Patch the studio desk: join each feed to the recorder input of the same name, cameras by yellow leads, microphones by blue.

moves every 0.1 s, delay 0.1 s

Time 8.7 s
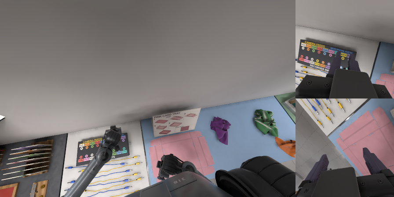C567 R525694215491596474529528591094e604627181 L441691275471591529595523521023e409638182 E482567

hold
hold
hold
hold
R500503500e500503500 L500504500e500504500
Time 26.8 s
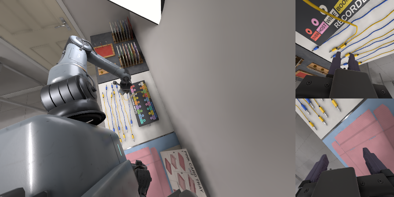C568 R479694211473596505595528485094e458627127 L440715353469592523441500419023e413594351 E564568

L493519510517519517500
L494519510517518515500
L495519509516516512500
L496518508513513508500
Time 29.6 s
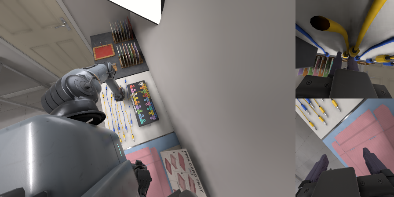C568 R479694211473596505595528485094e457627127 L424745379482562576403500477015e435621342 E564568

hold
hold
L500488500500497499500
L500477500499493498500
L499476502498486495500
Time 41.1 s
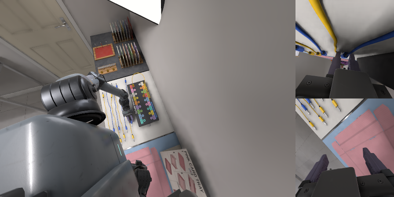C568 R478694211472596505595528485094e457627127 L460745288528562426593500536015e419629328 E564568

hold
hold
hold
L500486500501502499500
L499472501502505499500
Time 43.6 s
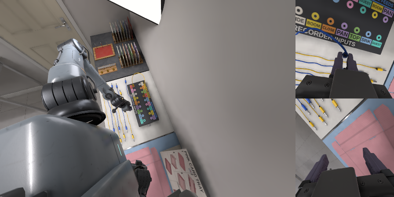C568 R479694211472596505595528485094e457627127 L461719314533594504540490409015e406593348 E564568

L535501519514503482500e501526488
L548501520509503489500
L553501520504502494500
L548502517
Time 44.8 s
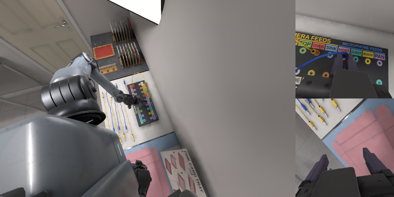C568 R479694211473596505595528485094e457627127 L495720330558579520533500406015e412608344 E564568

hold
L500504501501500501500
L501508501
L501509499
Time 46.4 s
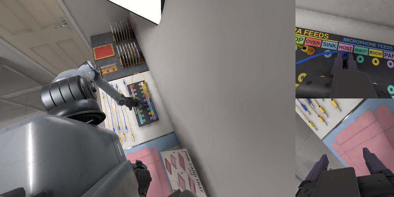C568 R479694211473596505595528485094e458627127 L495732330559578521533501406014e415617338 E564568

L499510500
L499510500500499503500
hold
hold
L500505500500500502500
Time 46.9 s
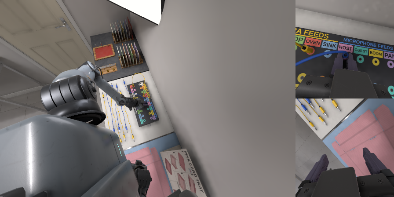C568 R479694211473596505595528485094e458627127 L496733330560577522534501406014e415618337 E564568

L500501501500500500510
L500500501500500500509
hold
hold
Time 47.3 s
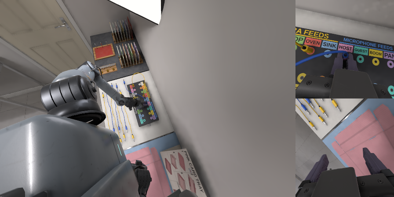C568 R479694211473596505595528485094e457627127 L495732330560577522533500406021e414618338 E564568

L499498499
L492488497
L484477495
L473468493500500502500e488470516
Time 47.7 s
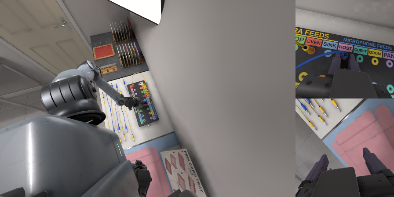C568 R479694211473596505595528485094e457627127 L494730329560577522534500406023e413616338 E564568

L466464492500501506500
L462468497500503515500
L460475503500505524500
L463481510501506528500
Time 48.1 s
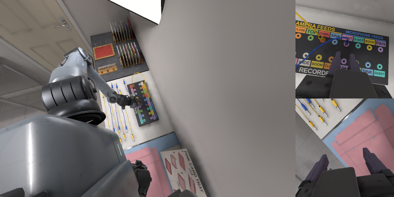C568 R478694211472596505595528485094e457627127 L480716327551584520532504405023e408599347 E564568

L465487515501506528500
L468492520502506528500
L470495525503506528500
L471498530504507528500
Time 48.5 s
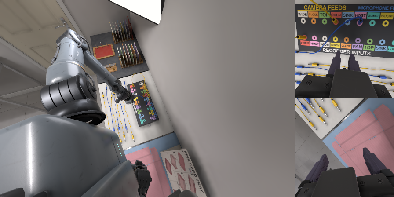C568 R479694211473596505595528485094e457627127 L465709332515597519518516403023e411585353 E564568

L472501533504510528500
L474504535504513526500
L475506538504515525500
L476510539503518523500
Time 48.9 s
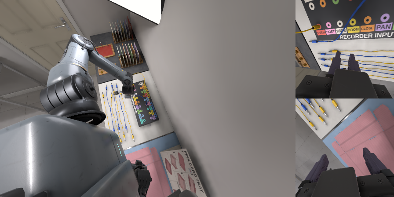C568 R479694211473596505595528485094e457627127 L453710346480595525495524403023e416592353 E564568

L479512538503521520500
L481514537503524517500
L484515536502525515500
L487516534501526513500
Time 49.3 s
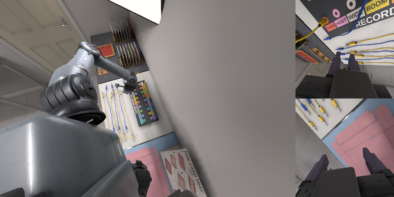C568 R479694211473596505595528485094e457627127 L442715364462583540454520414023e421601351 E564568

L489517532501526512500
L490518530501527511500
L492519528501527510500
L493518524501525509500
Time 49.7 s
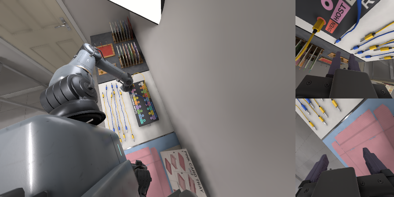C568 R479694211473596505595528485094e457627127 L438722376465577553425511435023e421601351 E564568

L495518519501522508500
L498517514501517505500
L499516510501512503500
L499510506501507502500
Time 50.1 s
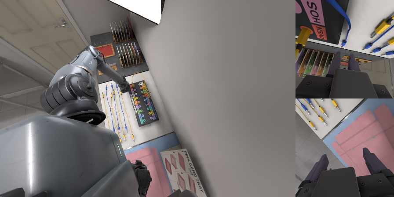C568 R479694211473596505595528485094e457627127 L435730385475572564407501463023e423604350 E564568

hold
hold
hold
L497506508499501499500e505503500
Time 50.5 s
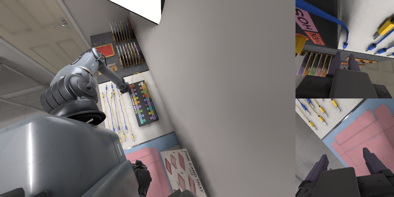C568 R479694211473596505595528485094e457627127 L435732386478571566405500468023e424606349 E564568

L495513516499502499500
L494517520
L493520518500501500500
L495519515
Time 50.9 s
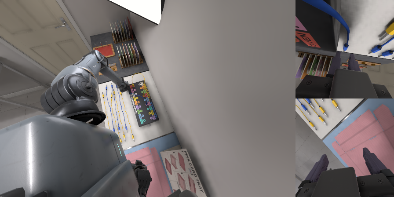C568 R479694211473596505595528485094e457627127 L433737392479572566405500470023e426609348 E564568

L497516511
L498512507
L499509504
hold
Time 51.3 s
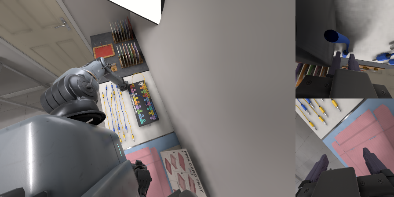C568 R479694211473596505595528485094e458627127 L431745398480572566404500471023e431618343 E564568

L500501500
hold
L500501500500500500477
hold
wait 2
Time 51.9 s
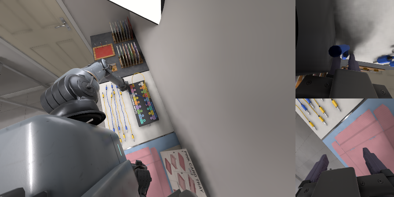C568 R479694211473596505595528485094e457627127 L431746398480572566404500471023e431618343 E564568

hold
hold
hold
hold
L500486500499499499500
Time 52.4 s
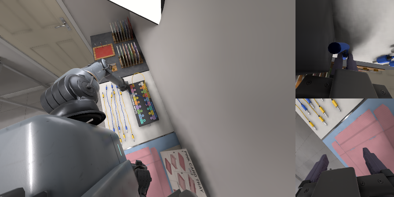C568 R479694211473596505595528485094e457627127 L431746398480572566404500471014e431618343 E564568

L499470499498497498500
L496461497494492494500
L495461491489486488500
L496466487486482484500
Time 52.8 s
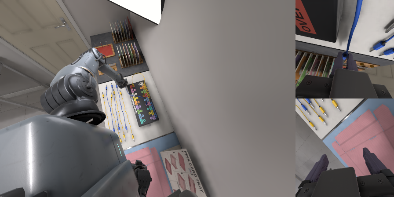C568 R479694211473596505595528485094e457627127 L430733396480578560408505462014e424606350 E564568

L496472484486481482500
L496479481487481481500
L497483479487481481500
L498487478487481480500
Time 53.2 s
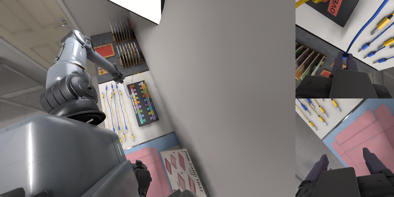C568 R479694211472596505595528485094e457627127 L428722389489592539425518436014e414586354 E564568

L500490478488481479500
L500494477489482479500
L502496477489482479500
L505497478489481479500
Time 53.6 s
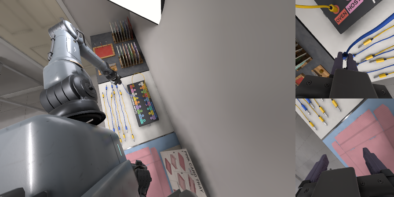C568 R479694211472596505595528485094e457627127 L429718379511597522454524415014e410576354 E564568

L507499479489481479500
L510501480490482479500
L513502482490482479500
L517502484491481479500
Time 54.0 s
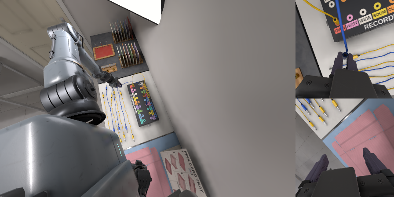C568 R479694211473596505595528485094e457627127 L432718370536592514487519403014e408577353 E564568

L520502487492481479500
L526503490493481478500
L532504495494482479500
L539503502496485483500e505528493
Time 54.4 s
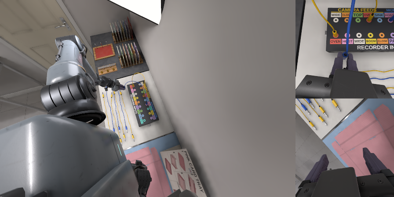C568 R479694211473596505595528485094e457627127 L443719365560578517520506402014e407588350 E564568

L543502508498489488500e509520497
L539502510500495494500
L529502509
L517502506500500500500
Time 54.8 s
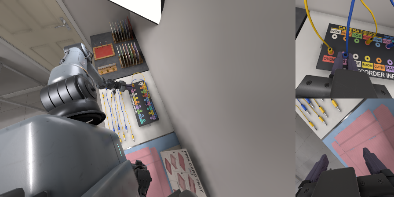C568 R479694211473596505595528485094e457627127 L459720368568569524533500406014e410597349 E564568

L509501503
L504500502
L501500501
hold
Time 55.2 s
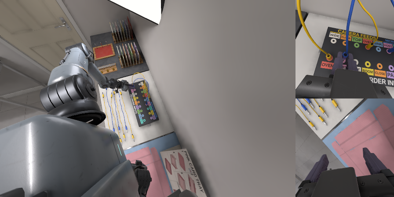C568 R479694211473596505595528485094e457627127 L463720370568569524533500406014e412598349 E564568

hold
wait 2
L500504499
L500508499499500500500
L501510499
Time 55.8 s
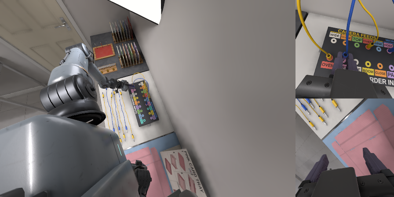C568 R479694211473596505595528485094e457627127 L463721370568569524533500406014e412598349 E564568

L500510500
L500510499
L500511500
L500511500
